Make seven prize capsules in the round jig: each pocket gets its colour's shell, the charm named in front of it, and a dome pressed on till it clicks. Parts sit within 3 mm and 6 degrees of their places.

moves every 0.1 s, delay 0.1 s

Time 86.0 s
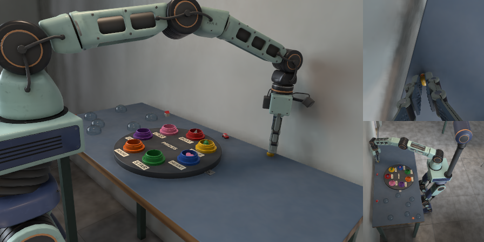C519 R577596463500600500471500404010e497499440

hold
R500500500500500500500
hold
hold
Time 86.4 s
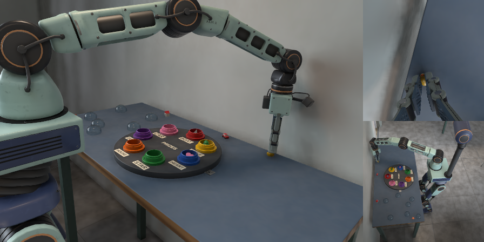C519 R577596463500600500471500404010e497498440

R499492500500501500500
R495483501500502500500
R485476504500504500500
R474474506500506500500
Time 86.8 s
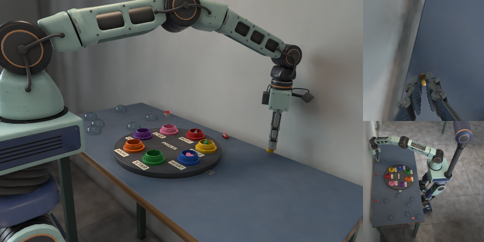C519 R574590464500600500468500405010e494490441

R461476508500507500500
R452481510499507501500
R447488511499507501500
R446493511500506501500
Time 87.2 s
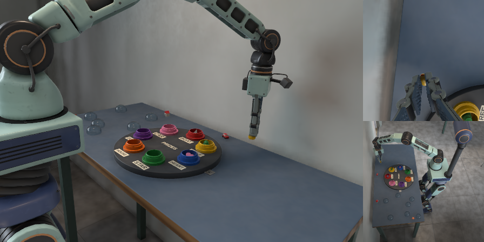C519 R555581468501600500458501409010e480468446

R446496510500506501500
R445498511499507501500
R446499511499507501500
R446499511500507501500
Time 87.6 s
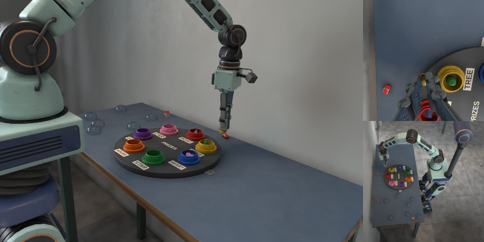C519 R531580473501600500449501414010e466455449

R446498510500507501500
R445498511499507501500
R446498511499506501500
R446498511500506501500
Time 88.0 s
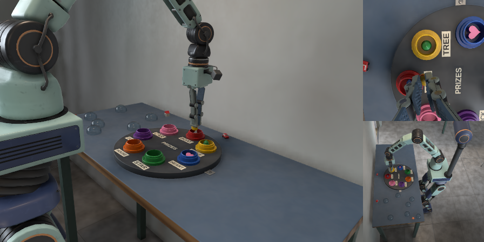C519 R508579478501600500440501420010e451446450

R447498511500507501500
R446499511500507501500
R446501511500506501500
R447503511500506501500
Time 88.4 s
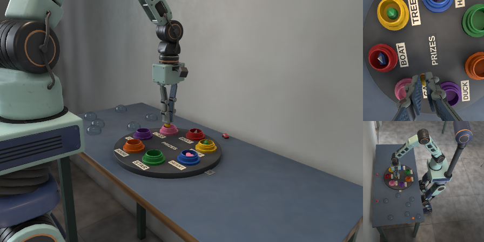C519 R484578482501600500432501426010e438440449

R457506509499507501500
R468508507500507501500
R480509504500505501500
R489508502
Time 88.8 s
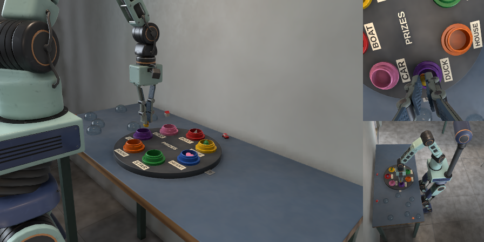C519 R470581486501600500426501433010e431440451

R496505501500501501500
hold
hold
hold
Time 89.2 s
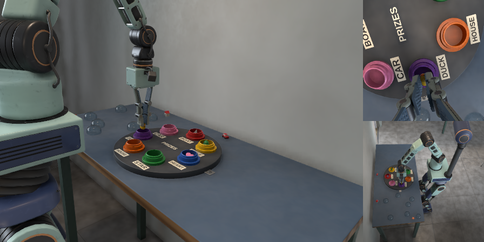C519 R469583486500600500425500434010e431440452

R501508500
R501515499
R501515499
R500509500
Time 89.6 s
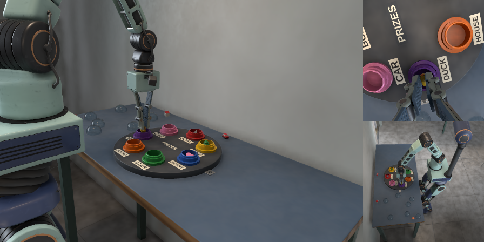C519 R469587485500600500425500434010e433443455

hold
R500500500500500500509
hold
hold
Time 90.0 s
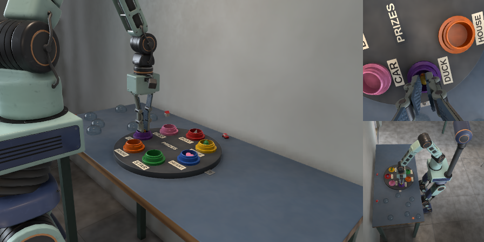C519 R469588486500600500425500434019e434443455

hold
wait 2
R501498499
R501497499500500500491
R501497499500500500488
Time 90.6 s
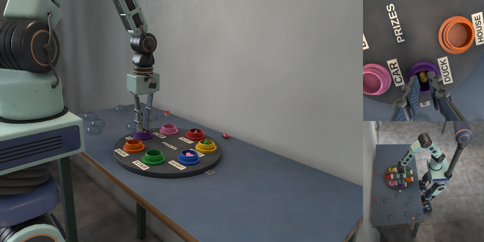C519 R469588485500600500425500434019e434443455

hold
hold
hold
R500502500
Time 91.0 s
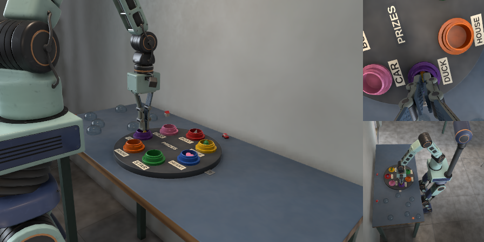C519 R469587485500600500425500434004e433443455

R500503500
R500503500
R500503500
R499502501
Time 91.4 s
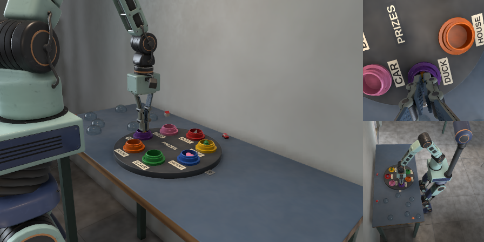C519 R469588485500600500425500434004e434443455

R498502502
R498502503
R497502503
R498500501
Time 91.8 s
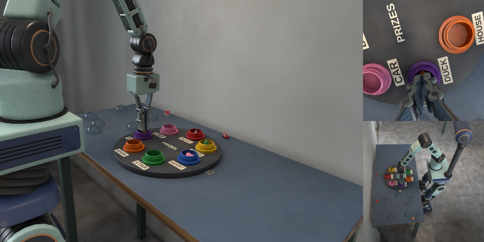C519 R469588486500600500425500434001e433443456

R499497500500500500518
R500494500
R500492500
R500494500
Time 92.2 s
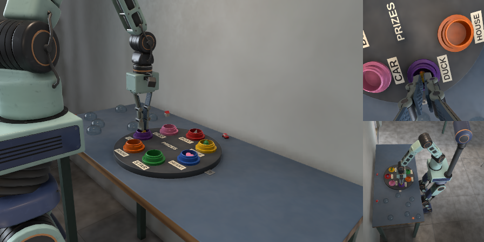C519 R468586486500600500425500434016e432442454

hold
hold
hold
hold
R500498501500494500500
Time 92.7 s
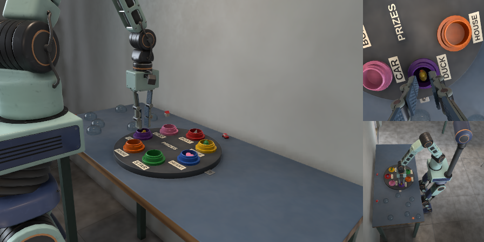C519 R468585486500600500425500434024e432442454

R499496502500488500500
R498494504500484500500
R497493507500482500540
R496494511500481500540
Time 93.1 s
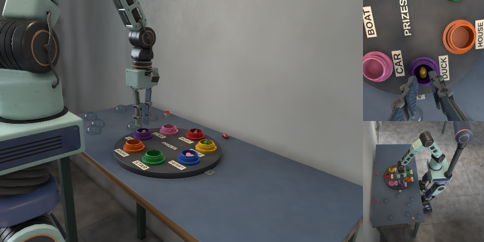C519 R468583488500600500442500419025e432441452

R494497513500481500540
R494499514500481500534
R494500514500481500500
R495500515500480500500
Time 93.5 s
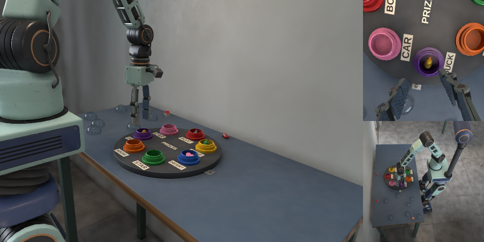C519 R465582494500600500467500406068e432441453

R494501515501480500500
R494502514501481500500
R494502513500481500500
R494502514500481500500
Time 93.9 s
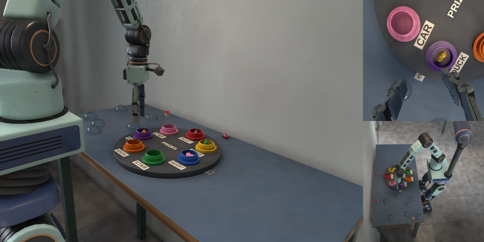C519 R462583500500600500497500400068e433443455

R495502514500482500500
R495502514500481500500
R494503514500481500500
R494503514501481500500
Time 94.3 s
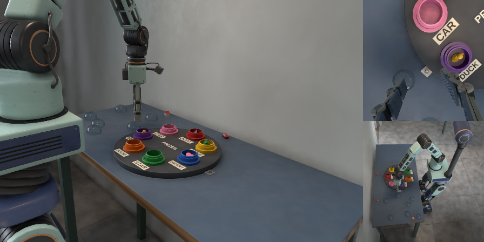C519 R460584506500600499525499403068e434445458

R494503514501481500500
R495503514500481500500
R495504514500481500500
R495505513500481500500
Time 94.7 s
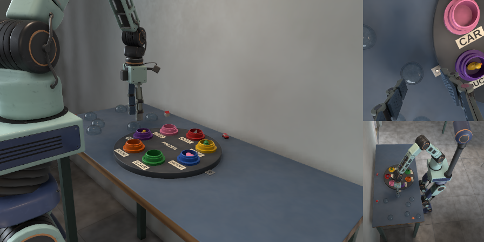C519 R458585512500600500552500415068e436447460

R494505513500480500500
R496505511501481500500
R497506507501481500500
R499505504500484500500
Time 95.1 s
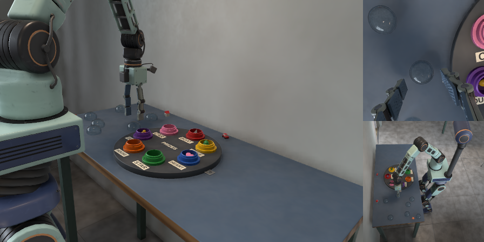C519 R456588517500600500575500434068e438450463

R499503502500487500500
R499501501500492500500
hold
hold
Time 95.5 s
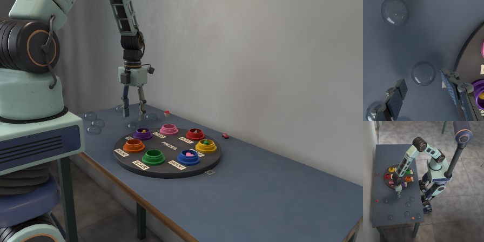C519 R455589518500600500583500444068e439451463

hold
R500506499500500500500
R500511499500499500500
R500516500
R501517500
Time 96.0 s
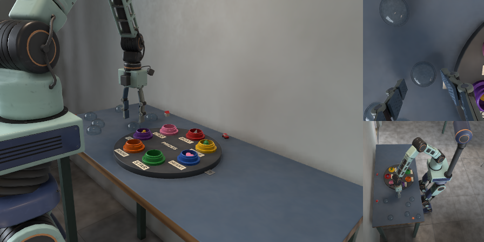C519 R455593517500600500583500445068e440453465

R500516500
R500512500501500500474
R500507500
R500502500500500500500
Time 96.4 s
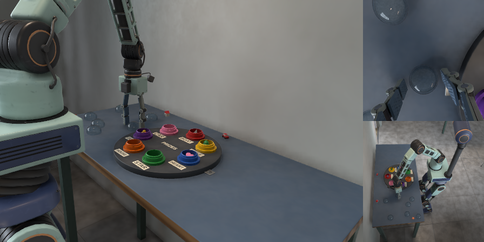C519 R455598517500600500583500444063e441456468

R500500500
hold
hold
hold
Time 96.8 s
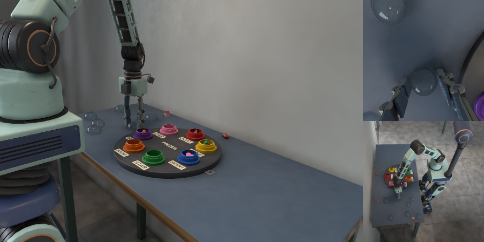C519 R455598517500600500583500445050e441456468

hold
hold
R501492499
R504484497
R511476491500501500500
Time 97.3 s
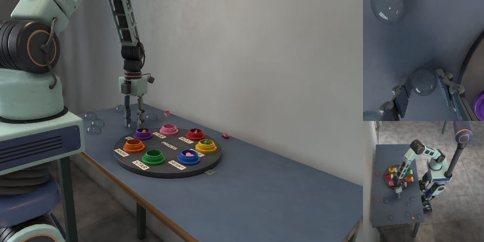C519 R456596517500600500583500445050e441454466

R520473484
R530476476
R538481470500501500500
R542488467
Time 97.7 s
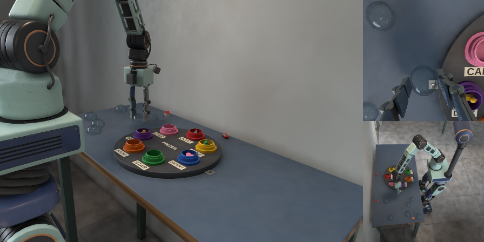C519 R466585509500600501583500444050e445447455

R542492466499502500500
R542495466
R543497466
R544497465500501500500
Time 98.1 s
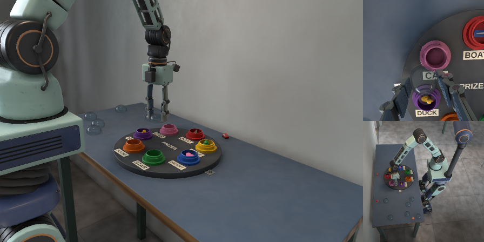C519 R484582494500600500581500442050e453445446

R544497466
R543497466500502499500
R542498466
R542500466
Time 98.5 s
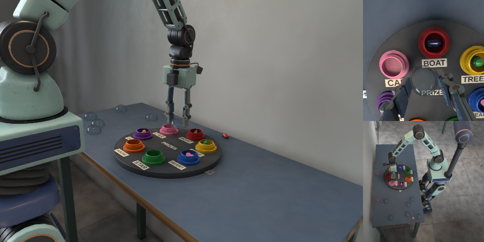C519 R503581479500600501580501440050e461445438

R541502467499501500500
R535505472499502500500
R526507479
R516509488500501499500
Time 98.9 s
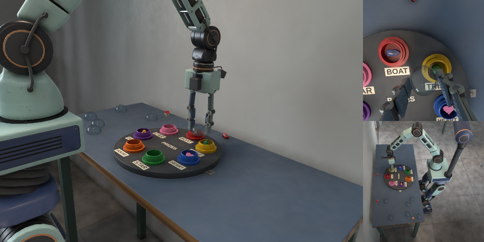C519 R520583465499600500579501439050e469449433

R508508494
R503505498
hold
hold
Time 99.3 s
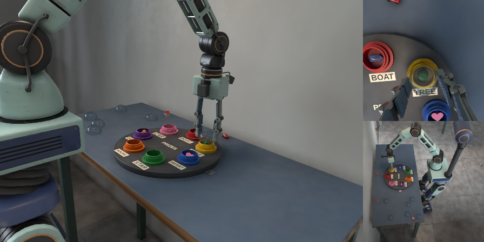C519 R522585464500600500579500438052e471450432

hold
hold
R499505500
R499509500
